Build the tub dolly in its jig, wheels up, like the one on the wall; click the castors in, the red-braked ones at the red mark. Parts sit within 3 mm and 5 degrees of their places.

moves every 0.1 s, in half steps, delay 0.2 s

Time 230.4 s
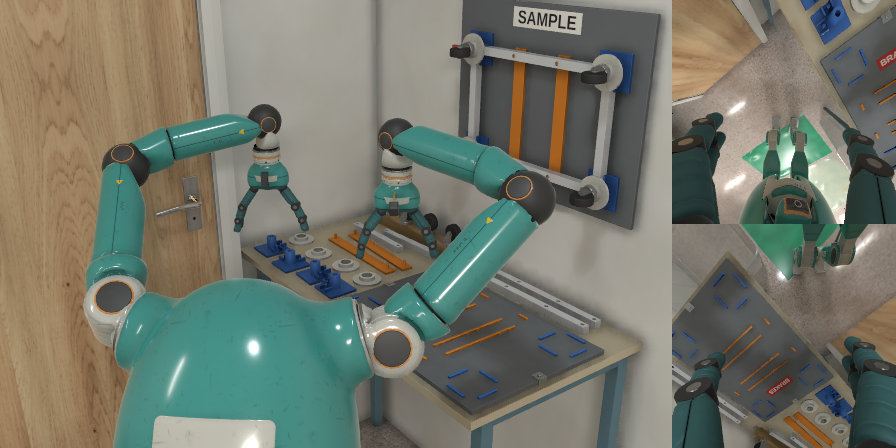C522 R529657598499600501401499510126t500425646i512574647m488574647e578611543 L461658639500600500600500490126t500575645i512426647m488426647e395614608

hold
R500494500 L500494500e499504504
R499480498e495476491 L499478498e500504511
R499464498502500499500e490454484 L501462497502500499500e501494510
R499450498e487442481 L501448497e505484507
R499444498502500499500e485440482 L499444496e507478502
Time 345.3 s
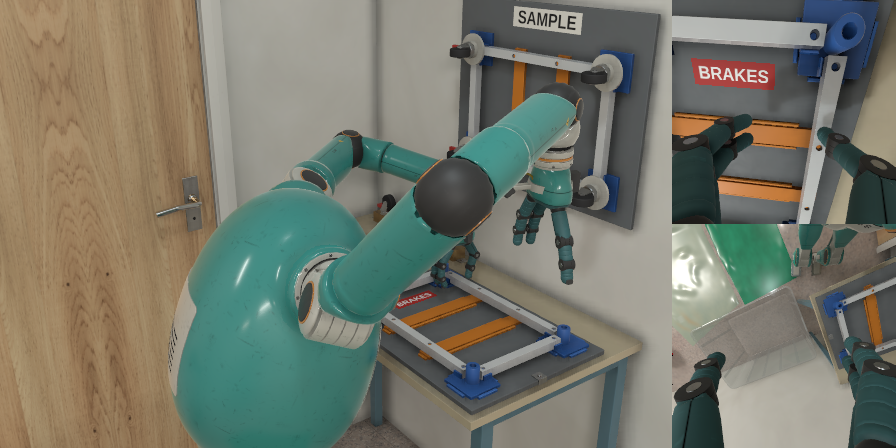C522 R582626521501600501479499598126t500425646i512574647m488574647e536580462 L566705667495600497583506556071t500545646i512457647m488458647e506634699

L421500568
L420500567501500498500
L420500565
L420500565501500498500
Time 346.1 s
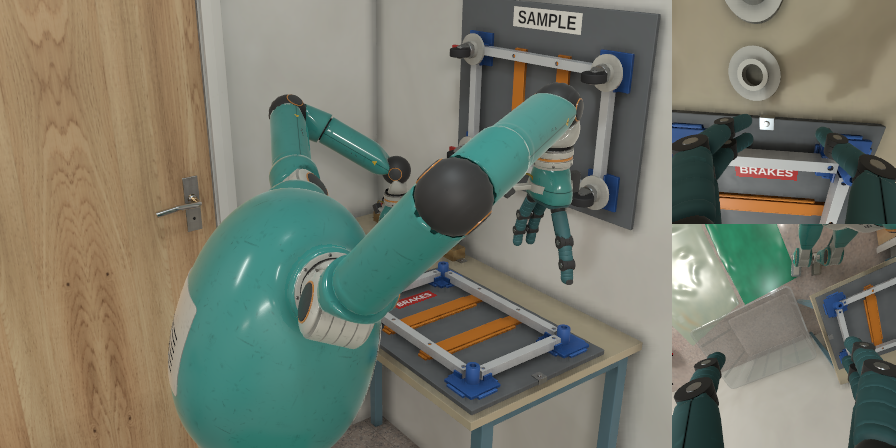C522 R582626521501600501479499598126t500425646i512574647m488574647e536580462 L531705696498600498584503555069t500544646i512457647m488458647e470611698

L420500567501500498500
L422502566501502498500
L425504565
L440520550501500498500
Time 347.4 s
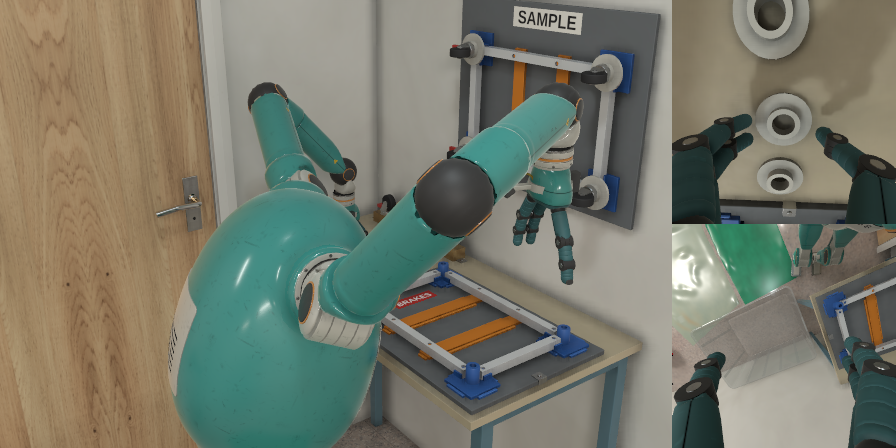C522 R582626520501600501479499598126t500425646i512574647m488574647e536580462 L502713720500600500584500554069t500544646i512457647m488458647e459602692

L501510498502500501500t500492500i500508500m500508500
L502520501501500503500t500488500i500512500m500512500
L502522501t500488500i500512500m500512500
L499518502t500488500i500512500m500512500
L500510500t500494500i500505500m500504500
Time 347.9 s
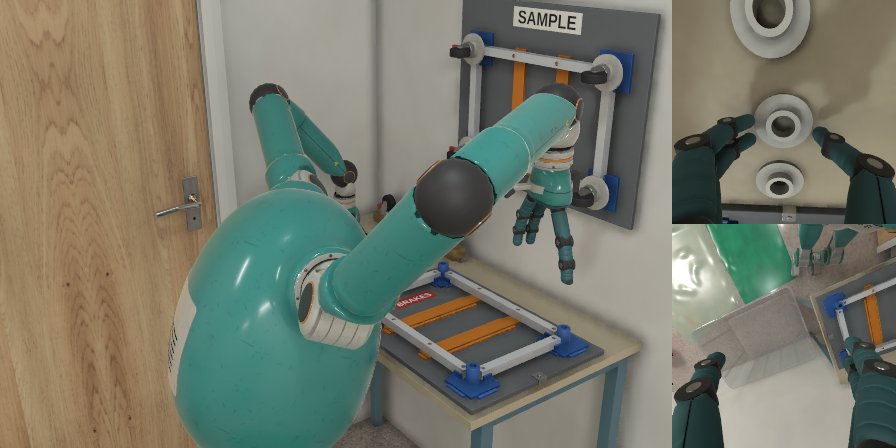C522 R582626520501600501479499598126t500425646i512574647m488574647e536580462 L502716720499600500584501554058t500538646i512463647m488463647e460603693

Lt500494499i500505499m500505499
Lt500488496i500509497m500510497
Lt500481494i500516496m500516496
Lt500482494m500515496
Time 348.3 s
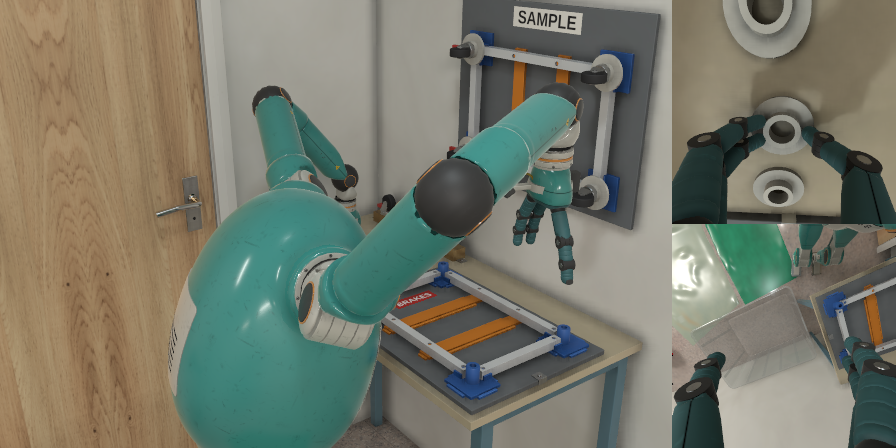C522 R582626520501600501479499598126t500425646i512574647m488574647e536580462 L502718720499600500584501554038t500528646i512472647m488472647e461604694

L500498500t500482494m500515496
L501486498i500514496
L506472496
L527466488
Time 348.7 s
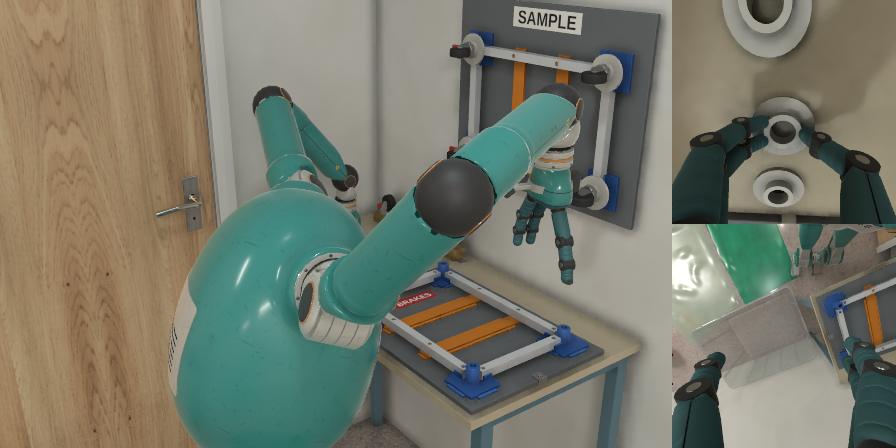C522 R582626521501600501479499598126t500425646i512574647m488574647e536580462 L502718720499600500584501554032t500525645i512476646m488476646e461604694

L551468479
L571476468
L585480461
L591480458
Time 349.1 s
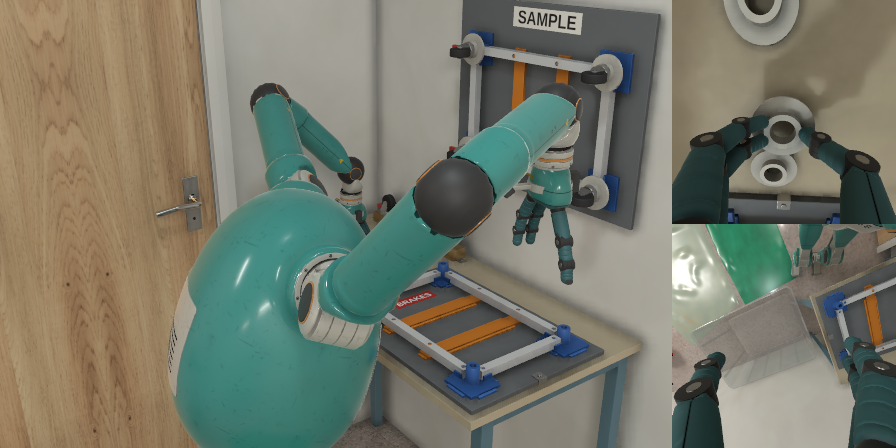C522 R582626520501600501479499598126t500425646i512574647m488574647e536580462 L508712718499600500584501555032t500525645i512476646m488476646e460603693

L593480458
L593482458
L592482460
L590480459499502497500
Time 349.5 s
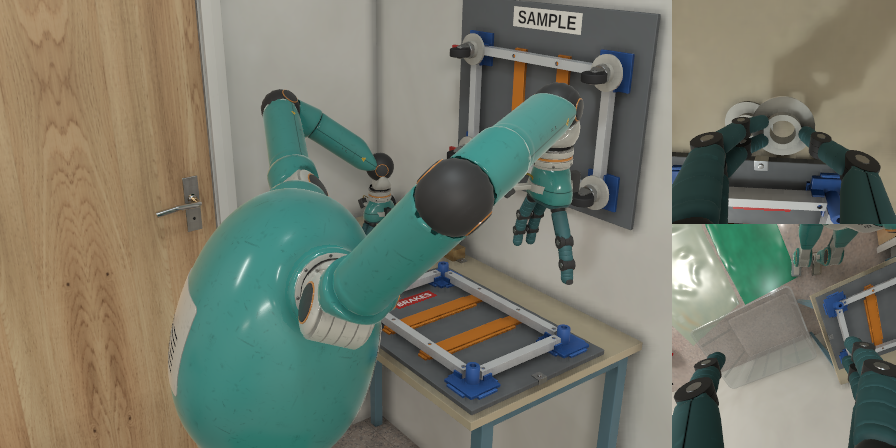C522 R582626521501600501479499598126t500425646i512574647m488574647e536580462 L527707709499600500584501555032t500525645i512476646m488476646e467608697

L590480459
L590480459e567544512
L588482460e574538507
L575486465e562532504
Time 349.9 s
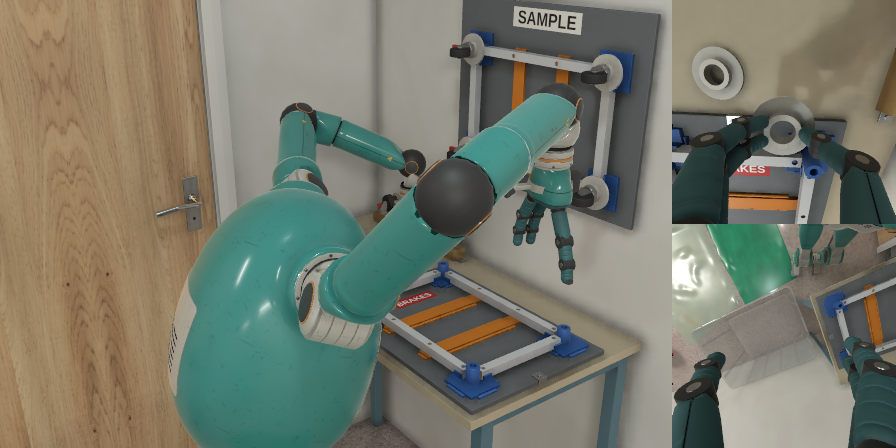C522 R582626521501600501479499598126t500425646i512574647m488574647e536580462 L547703701500600500584500554032t500525645i512476646m488476646e478618701

L555494474
L533506484
L516512494
L503512497
